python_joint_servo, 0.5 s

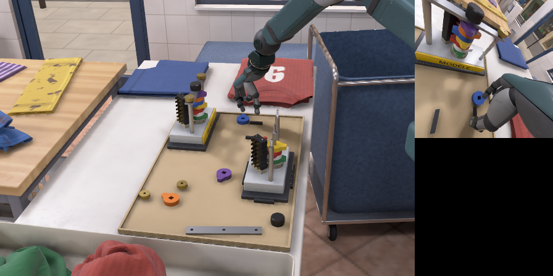R joints 80 57 77 23 -1, 191 -634 65, -5 24 -97, 19 -95 -24, 31, tips 15 15 124, 15 79 125, 6 44 74. Torso joints 695. Base. Camera 932 547 805, -38 -77 -52, -88 48 -5
arm.servo_j([1.389, 0.992, 1.342, 0.405, -0.018])
arm.gripper.move(0.031)
arm.move_thumb(0.015, 0.015, 0.124)
arm.move_index(0.015, 0.079, 0.125)
arm.move_middle(0.006, 0.044, 0.074)
torso.move(0.695)
base.move(0.000, 0.000, 0.000)

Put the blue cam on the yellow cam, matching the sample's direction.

arm.servo_j([1.394, 1.000, 1.345, 0.380, 0.000])
arm.gripper.move(0.032)
